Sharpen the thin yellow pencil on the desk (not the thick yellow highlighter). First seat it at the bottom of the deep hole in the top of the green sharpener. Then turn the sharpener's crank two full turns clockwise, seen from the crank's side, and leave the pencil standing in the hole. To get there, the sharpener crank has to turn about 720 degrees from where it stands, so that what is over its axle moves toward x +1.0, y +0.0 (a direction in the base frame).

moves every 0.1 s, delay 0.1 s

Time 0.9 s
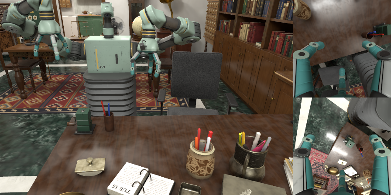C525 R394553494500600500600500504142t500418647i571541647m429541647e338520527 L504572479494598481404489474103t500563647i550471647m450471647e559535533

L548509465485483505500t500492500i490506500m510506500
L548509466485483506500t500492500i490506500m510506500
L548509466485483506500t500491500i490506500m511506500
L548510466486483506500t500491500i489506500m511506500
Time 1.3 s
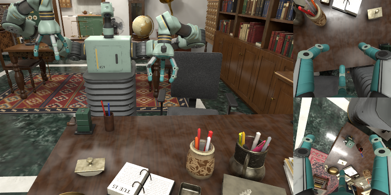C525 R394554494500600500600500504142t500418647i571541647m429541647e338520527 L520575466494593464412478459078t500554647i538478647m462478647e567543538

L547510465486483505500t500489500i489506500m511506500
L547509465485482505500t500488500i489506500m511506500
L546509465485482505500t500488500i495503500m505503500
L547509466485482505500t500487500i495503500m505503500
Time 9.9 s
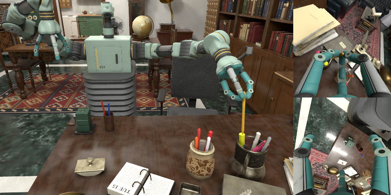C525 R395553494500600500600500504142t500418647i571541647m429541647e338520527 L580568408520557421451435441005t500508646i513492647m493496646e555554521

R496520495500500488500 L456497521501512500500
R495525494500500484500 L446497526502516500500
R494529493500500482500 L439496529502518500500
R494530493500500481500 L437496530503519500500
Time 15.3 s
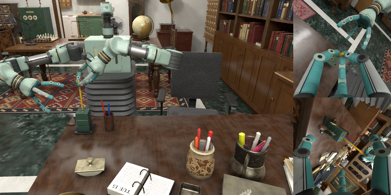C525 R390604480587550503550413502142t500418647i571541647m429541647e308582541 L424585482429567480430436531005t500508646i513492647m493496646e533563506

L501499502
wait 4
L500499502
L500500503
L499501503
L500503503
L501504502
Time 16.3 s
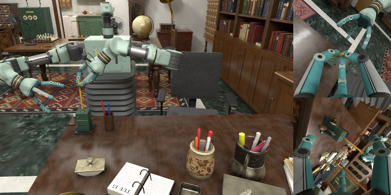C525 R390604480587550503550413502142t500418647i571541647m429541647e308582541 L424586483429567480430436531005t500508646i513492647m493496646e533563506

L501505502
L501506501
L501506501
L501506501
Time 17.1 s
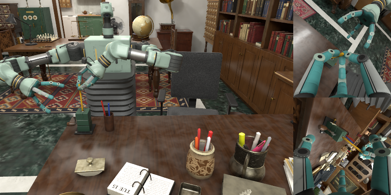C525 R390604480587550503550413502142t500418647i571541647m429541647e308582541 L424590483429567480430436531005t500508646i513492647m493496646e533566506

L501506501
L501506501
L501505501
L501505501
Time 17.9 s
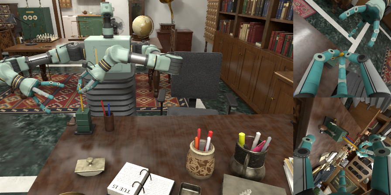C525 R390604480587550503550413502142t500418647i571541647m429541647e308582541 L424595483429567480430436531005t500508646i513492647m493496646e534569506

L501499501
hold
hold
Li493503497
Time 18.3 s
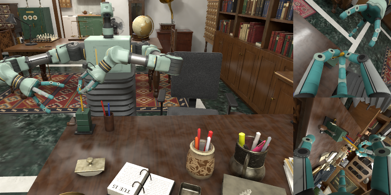C525 R390604480587550503550413502142t500418647i571541647m429541647e308582541 L424595483429567480430436531005t500509647i513493646m493496646e534569506

hold
L501498502
Li494503497
R502502500500500497500 Lt500499499i497501499m501500500
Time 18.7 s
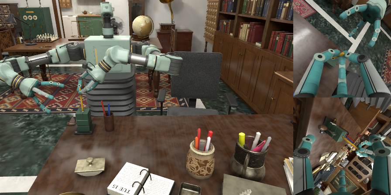C525 R390604480587550503550413502142t500418647i571541647m429541647e308582541 L424595483429567480430436531005t500509647i513493647m493496646e534569506

R503507497500500493500 Lt500501500i501500500m499500500
R505515494500500487500 Lt500502500i502499500m498499500
R507521491501500482500 L501498501t500503500i503499500m497498500
R508525489501500478500 L507494502t500504500i503498500m496497500
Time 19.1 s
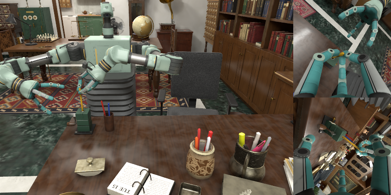C525 R391606479590544503544410502142t500418647i571541647m429541647e308585541 L424595483429567480430436531007t500510647i514492647m492496646e534569506

R509526487501500477500 L515488505t500511500i508496500m491494500
R512526488500500477500 L526480508t500518500i514492500m484491501
R518524489500500479500 L536473511t500524500i520488500m479488501
R523518493500500484500 L542468513t500526500i523486500m476486501
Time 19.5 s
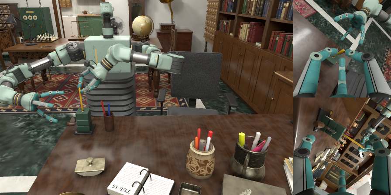C525 R394614475598520504520402501142t500418647i571541647m429541647e313596539 L427592484429567479430436531027t500521647i521488647m483491646e537567507

R528510497 L545466514t500526500i524486500m475485500
R526503500500500496500 L542468513t500526500i524486500m475485500
R522499501 L537471512t500525499i524486499m475485499
R514498502 L530477509t500526499i521488499m476486499
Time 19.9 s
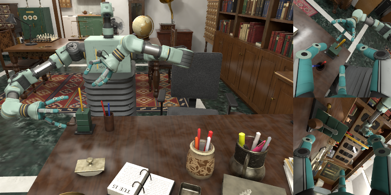C525 R402618473600506504506400500142t500418647i571541647m429541647e318605536 L441582488429567479430436531092t500554647i549472648m455474648e549562515

L523482507t500521500i515492499m482490499
R503499501 L515488505t500511500
Lt500504500
hold
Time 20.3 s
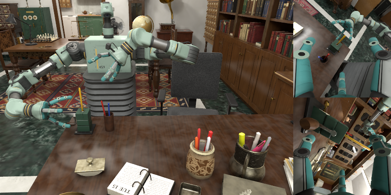C525 R406618473600505504505400500142t500418647i571541647m429541647e319606535 L450575490429567479430436531142t500581647i571459646m430460647e555560520

hold
hold
hold
hold
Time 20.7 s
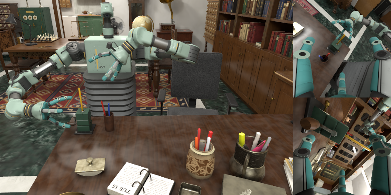C525 R406618473600505504505400500142t500418647i571541647m429541647e319606535 L450575490429567480430436531142t500582647i572459647m429459647e556559521

hold
L500499501
hold
hold
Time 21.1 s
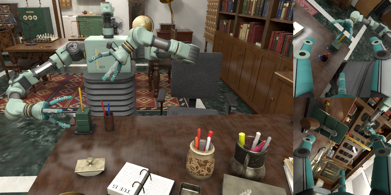C525 R406618473600505504505400500142t500418647i571541647m429541647e319606535 L450575490429567480430436531142t500582647i572459647m429459647e556559521

R500499501
hold
L500499502
hold
R500499503
R500501507500501500500
R500504512
R500506518
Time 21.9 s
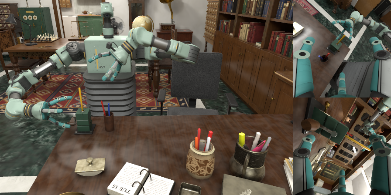C525 R405619474600505504505400500142t500418647i571541647m429541647e319606536 L450575490429567480430436531142t500582647i572459647m429459647e555559521

R500505523
R500502528
R500496531
R500490531
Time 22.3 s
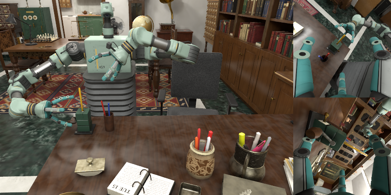C525 R405621481600505503505400500142t500418647i571541647m429541647e316606541 L450575490429567480430436531142t500582647i572459647m429459647e555559521

R500482528 L501499501
R500476523
R501471518
R501468511
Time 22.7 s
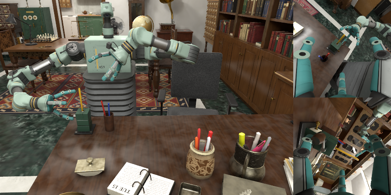C525 R405615490600505503505400500142t500417646i571541647m429541647e310603547 L450575490429567480430436531142t500582647i572459647m429459647e555559521

R501467503
R501467494
R501469487
R501474480t500502501
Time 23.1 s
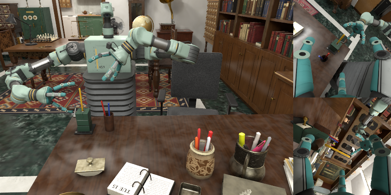C525 R405605490600505503505400500142t500417646i571541647m429541647e308598548 L450575490429567480430436531142t500582647i572459647m429459647e555559521

R502480475
R502487471
R502494470t500502501
R502503470
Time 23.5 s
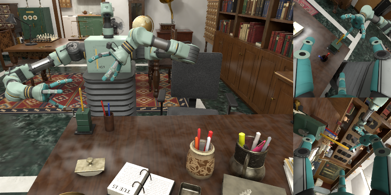C525 R405599482600505504505400500142t500418647i571541647m429541647e311597542 L450575490429567480430436531142t500582647i572459647m429459647e555559521

R501510472
R501518475
R501523480
R501528487t500499499
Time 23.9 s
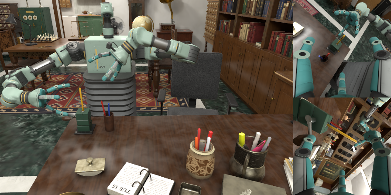C525 R405603472600505504505400500142t500419647i571541647m429541647e316599535 L450575490429567480430436531142t500582647i572459647m429459647e555559521

R501530495
R500530504
R501529511
R500526518t500499500
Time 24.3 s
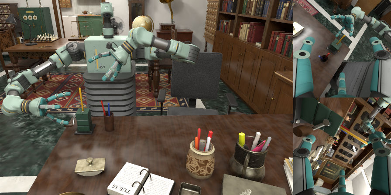C525 R405613470600505504505400500142t500419647i571541647m429541647e320604533 L450575490429567480430436531142t500582647i572459647m429459647e555559521

R500521523
R500514529
R500507532
R499500533
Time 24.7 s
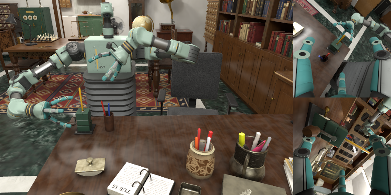C525 R405620477600505503505400500142t500418647i571541647m429541647e318607538 L450575490429567480430436531142t500582647i572459647m429459647e555559521

R499492532
R500484530
R500478526
R501472520
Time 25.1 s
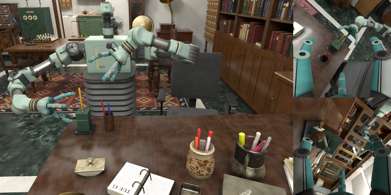C525 R405618487600505503505400500142t500417647i571541647m429541647e312605546 L450575490429567480430436531142t500582647i572459647m429459647e555559521

R501469513
R501466504
R501467497
R501469489
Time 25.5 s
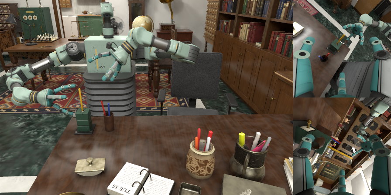C525 R405608491600505503505400500142t500417646i571541647m429541647e308600549 L450575490429567480430436531142t500582647i572459647m429459647e555559521

R502473483
R502478476t500502501
R502484472
R501492469t500503501
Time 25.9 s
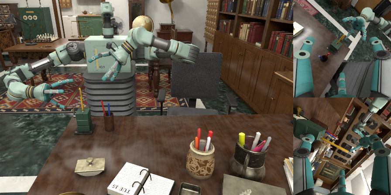C525 R405600485600505503505400500142t500417646i571541647m429541647e310597545 L450575490429567480430436531142t500582647i572459647m429459647e555559521

R502500469
R502509471
R501516474
R501522479t500499499
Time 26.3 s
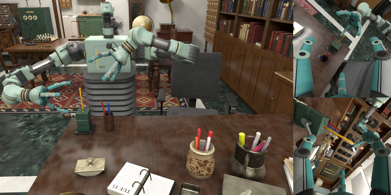C525 R405601475600505504505400500142t500420647i571541647m429541647e315599537 L450575490429567480430436531142t500582647i572459647m429459647e555559521

R501526485
R501529493
R500530501t500499500
R500529509
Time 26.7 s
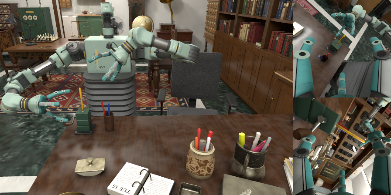C525 R406610469600505504505400500142t500419646i571541647m429541647e319602533 L450575490429567480430436531142t500582647i572459647m429459647e555559521

R500527515t500499500
R500521518
R500515518t500499500
R500508516
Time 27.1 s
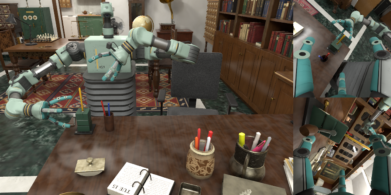C525 R405619474600505503505400500142t500419647i571541647m429541647e319606536 L450575490429567480430436531142t500582647i572459647m429459647e555559521

R499504512
R494501506
R486498501
R474494498
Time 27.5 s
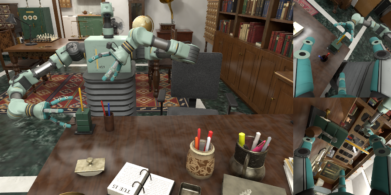C525 R404621477600505503505400500142t500418647i571541647m429541647e317607539 L450575490429567480430436531142t500582647i572459647m429459647e555559521

R464487497
R457476498
R455467499
R461466500
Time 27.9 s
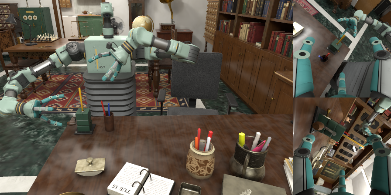C525 R392616476600505503505400500142t500418647i571541647m429541647e314604541 L450575490429567480430436531142t500582647i572459647m429459647e555559521

R471472501
R485483501
R494491501
hold
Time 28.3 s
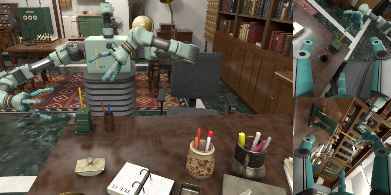C525 R383608476600505503505400500142t500418647i571541647m429541647e311598543 L450575490429567480430436531142t500582647i572459647m429459647e555559521

hold
hold
hold
hold
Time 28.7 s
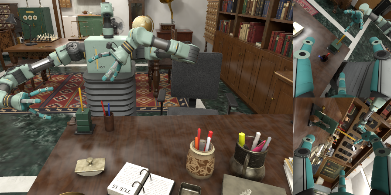C525 R383608475600505503505400500142t500418647i571541647m429541647e311597543 L450575490429567480430436531142t500582647i572459647m429459647e555559521

hold
hold
hold
hold
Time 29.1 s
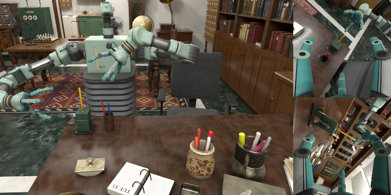C525 R383608475600505503505400500142t500418647i571541647m429541647e311597543 L450575490429567480430436531142t500582647i572459647m429459647e555559521

done
